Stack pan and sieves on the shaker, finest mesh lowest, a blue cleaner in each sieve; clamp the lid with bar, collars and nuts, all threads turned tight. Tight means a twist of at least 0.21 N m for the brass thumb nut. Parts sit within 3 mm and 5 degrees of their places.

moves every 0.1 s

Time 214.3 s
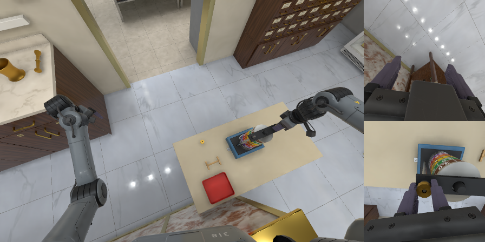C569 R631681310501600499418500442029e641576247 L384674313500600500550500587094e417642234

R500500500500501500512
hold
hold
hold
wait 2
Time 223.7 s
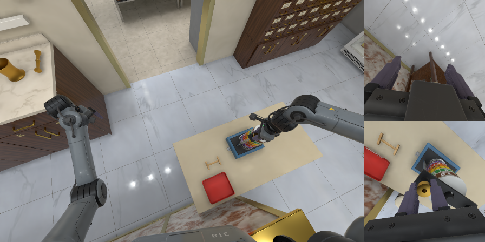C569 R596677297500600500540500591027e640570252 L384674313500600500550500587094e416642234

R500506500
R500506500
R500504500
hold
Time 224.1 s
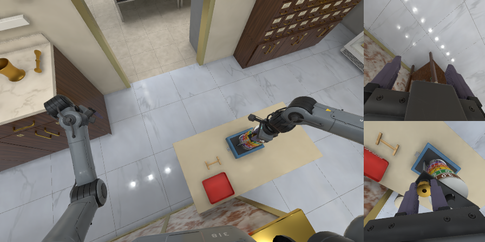C569 R596679297500600500540500591027e639570252 L384674313500600500550500587094e416642234

R500501500
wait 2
R500501500500515500500
R500501500500532500500
R500501500500544500500
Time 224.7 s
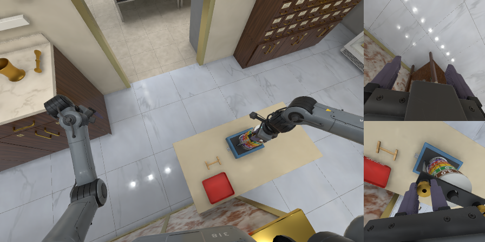C569 R596679297500600500561500580027e639571252 L384674313500600500550500587094e416642234

R500501500500552500500
R500501500500555500500
R500501500500556500500e501500499
R500501500500556500500
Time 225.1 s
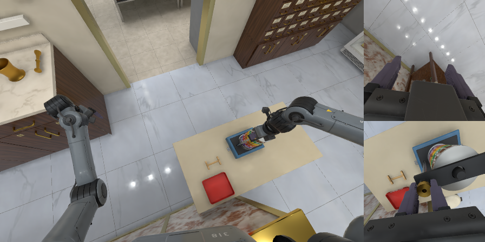C569 R596679297499600500599501510027e640572251 L384674313500600500550500587094e416642234

R500501500500555500500
R500501500500555500500
R500501500500555500500
R500501500500555500500e501500499
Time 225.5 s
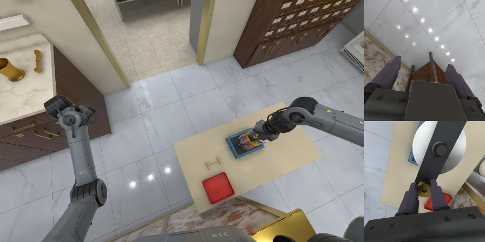C569 R596679297500600500574500433027e640573250 L384673313500600500550500587094e416642234

R500501500500556500500
R500501500500556500500
R500501500500555500500
R500501500500555500500e500501500
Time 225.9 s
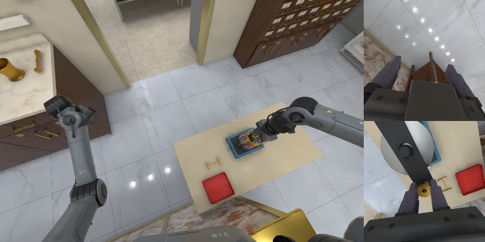C569 R596679297500600500498500400027e640574250 L384674313500600500550500587094e416642234

R500501500500555500500
R500501500500555500500
R500501500500555500500
R500501500500555500500e499499502
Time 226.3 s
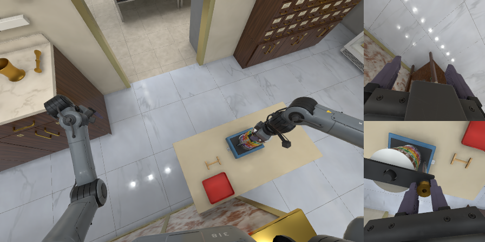C569 R596679297500600500424500435027e640575250 L384674313500600500550500587094e416642234

R500501500500555500500
R500501500500555500500
R500501500500554500500
R500501500500547500500
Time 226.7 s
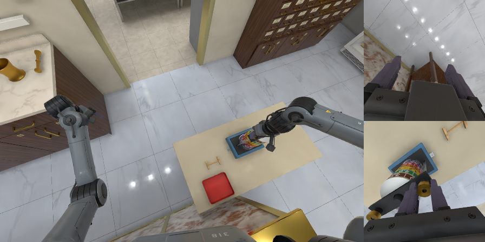C569 R596679297501600500401501514027e640575250 L384674313500600500550500587094e417642234

R500502500500535500510
R500502500500506500500
R500502500500476500500
R500502500500458500500e500498501
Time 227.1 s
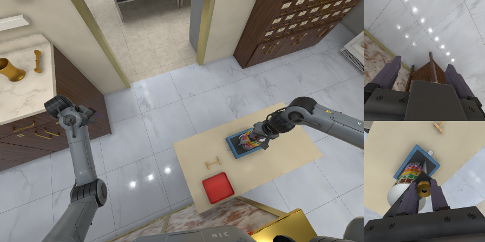C569 R596679297501600500403501525028e640576250 L384674313500600500550500587094e417642234

R500502500500448500500
R500499501500444500500
R500499500500445500500
R500500500500445500500e500496501
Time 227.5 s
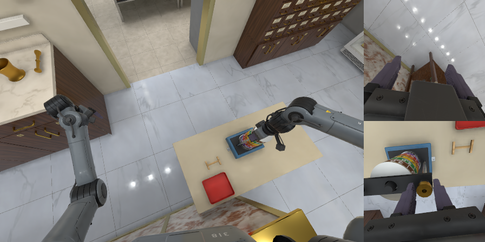C569 R596679297500600500415500447037e640575250 L384673313500600500550500587094e416642234

R500500500500445500500
R499500501500445500500
R499500500500445500500
R500500500500444500500e500496501
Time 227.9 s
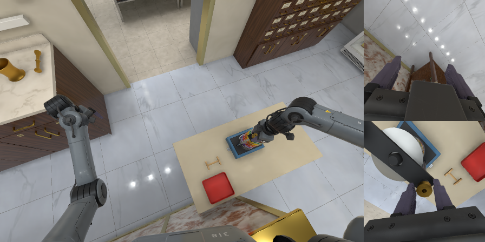C569 R596680297500600500484500401037e640574251 L384674313500600500550500587094e416642234

R500500500500444500500
R500500500500445500500
R500500499500445500500
R500500499500445500500
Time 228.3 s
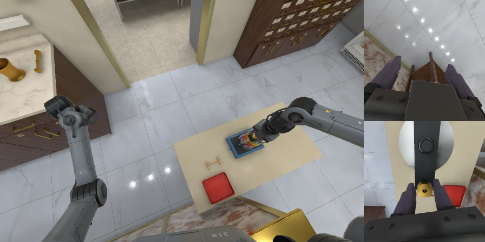C569 R596680297500600500564500423037e640573251 L384674313500600500550500587094e417642234

R500500500500445500500e499495503
R500500500500445500500
R500500501500445500500
R500500499500445500500
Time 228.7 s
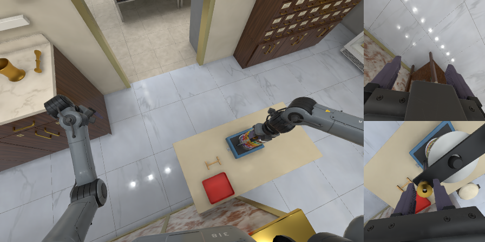C569 R596680297500600500600500497037e639572252 L384674313500600500550500587094e417642234

R500500500500444500500
R500500500500445500500
R500500500500445500500e499495503
R500500500500445500500
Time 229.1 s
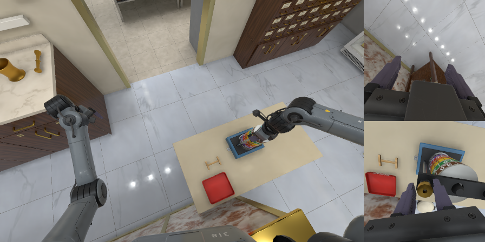C569 R596680297500600500568500574037e639571252 L384674313500600500550500587094e416642234

R501500501500445500500
R500500500499445500500
R500500500500446500463
R500500500500453500500
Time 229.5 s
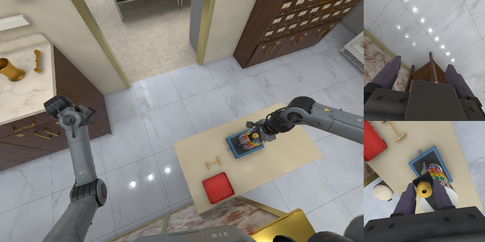C569 R596680297500600500490500600037e639570253 L384673313500600500550500587094e416642234

R500500499500463500500e499497502
R500500500500479500500
R500500500
R500500500500499500500
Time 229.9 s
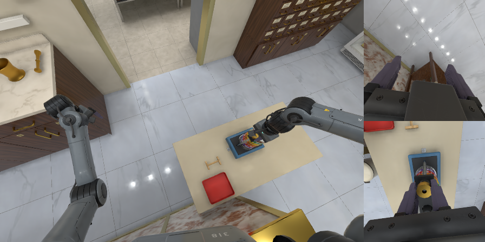C569 R596680297501600500456501590028e639569253 L384673313500600500550500587094e416642234

hold
hold
hold
R500500500500515500500
R500500500500532500500
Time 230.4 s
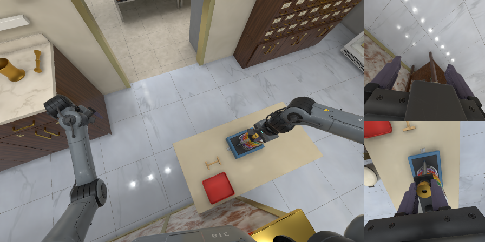C569 R596680297501600500471500596028e639570253 L384673313500600500550500587094e416642234

R500500500500544500500
R500500500500551500500e500501500
R500500500500555500500
R500500500500555500500
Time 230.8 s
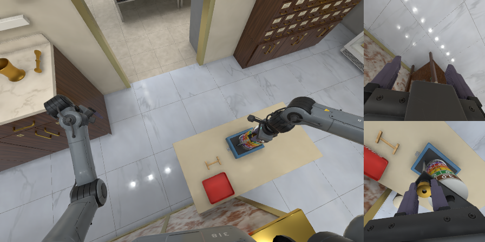C569 R596680297500600499547501588028e639571253 L384674313500600500550500587094e416642234

R500500500500555500500
R500500500500555500500e501500499
R500500499500555500500
R500500499500555500500
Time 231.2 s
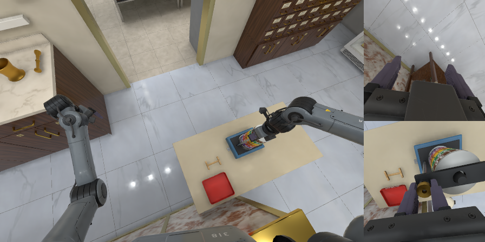C569 R596679297500600500597500523028e639571252 L384673313500600500550500587094e416642234

R500500499500556500500
R499500499500556500500
R499500500500555500500e500500500
R499500500500555500500
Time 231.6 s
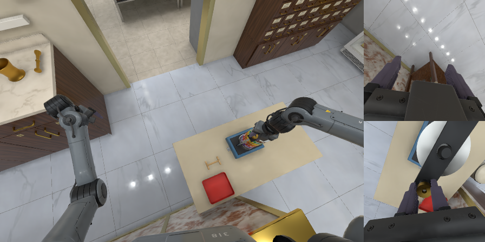C569 R596680297500600500581500442028e640573251 L384673313500600500550500587094e416642234

R499500500500555500500
R499500500500555500500
R499500500500555500500
R499500500500555500500e500501500
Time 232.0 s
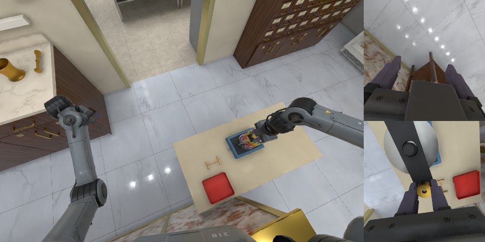C569 R596680297500600500510500400028e640574250 L384674313500600500550500587094e417642234

R499500500500555500500
R499500500500555500500
R499500500500555500500
R499500500500555500500e500499501
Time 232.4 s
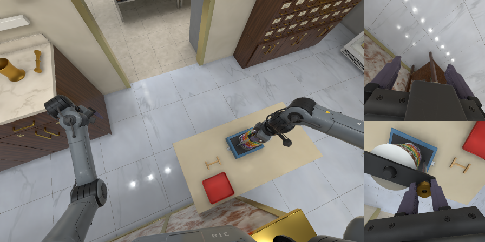C569 R596680297500600500432500427028e640575250 L384674313500600500550500587094e417642234

R499500500500555500500
R499500500500555500500
R499500500500555500500
R499500500500554500500
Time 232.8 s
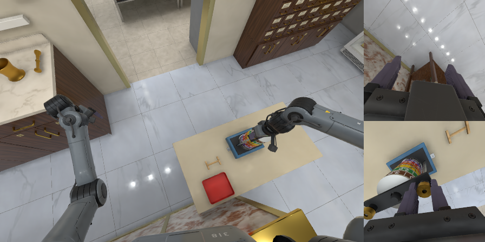C569 R596680297500600500400500502028e640575250 L384673313500600500550500587094e416642234

R500500500500547500500
R500500500500535500510e500497501
R500500500500506500509
R500500500500477500500
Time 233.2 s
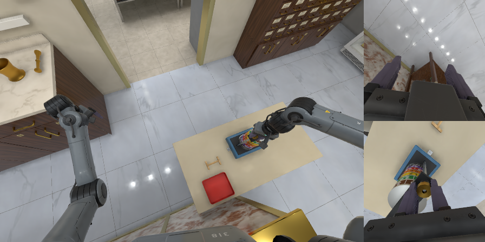C569 R596680297500600500405500531028e640575250 L384674313500600500550500587094e416642234

R500500500500458500500
R500500500500448500500
R500500500500445500500
R500500500500445500500
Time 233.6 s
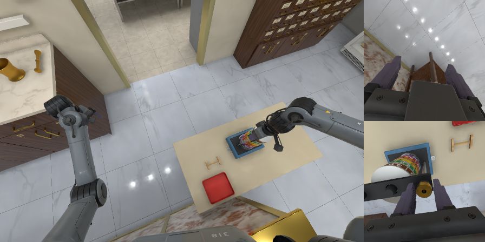C569 R596680297500600500411500455037e640575250 L384674313500600500550500587094e416642234

R500500501500445500500e499495503
R500500500500445500500
R500500501500445500500
R500500499500445500500
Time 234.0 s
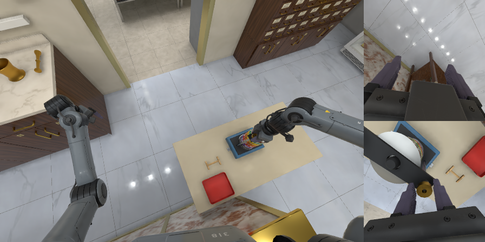C569 R596680297500600500475500403037e640574251 L384674313500600500550500587094e417642234

R500500500500444500500
R500500500500444500500
R500500500500445500500
R500500500500445500500e500497501
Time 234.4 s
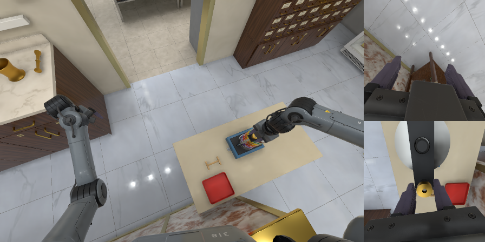C569 R596680297500600500557500418037e640574251 L384674313500600500550500587094e417642234

R500500500500445500500
R500500500500445500500
R500500500500445500500e499495503
R500500500500445501500
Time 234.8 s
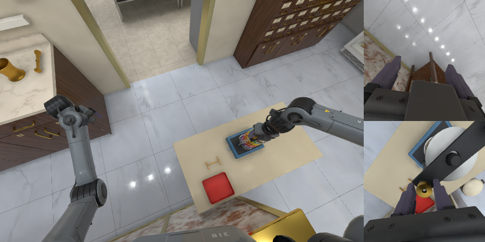C569 R596680297500600500599500488037e639572252 L384674313500600500550500587094e417642234

R500499500500445501500
R500500499500445500500
R500500500500444500500
R500500501500444500500e499496503
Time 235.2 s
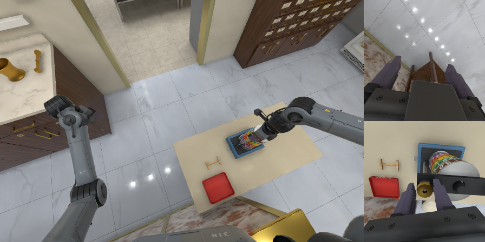C569 R596680297500600499574501567037e639572252 L384674313500600500550500587094e416642234

R500500500500445500500
R500500500500445500500
R500500500500445500500
R500500500500446500463e499497502
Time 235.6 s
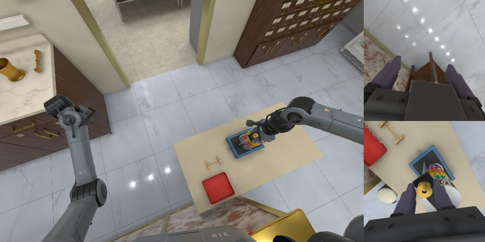C569 R596680297500600499499501600037e639571253 L384673313500600500550500587094e416642234

R500500500500453500500
R500500500500463501500
R500500500500479500500
hold
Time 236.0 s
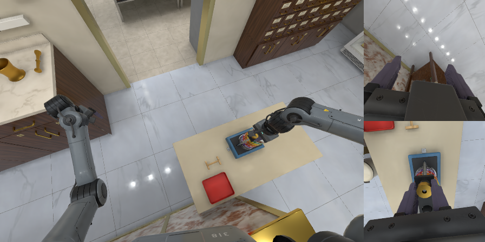C569 R596680297501600500455501589029e639570253 L384674313500600500550500587094e417642234

R500500500500499500500
hold
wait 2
R500500500500516500500
R500500500500532500500
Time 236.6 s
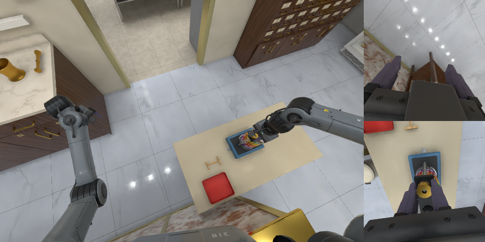C569 R596680297500600500464501593029e639570253 L384674313500600500550500587094e417642234

R500500500500544500500e500501500
R500500500500551500500
R500500500500554500500
R500500500500555500500e500501500
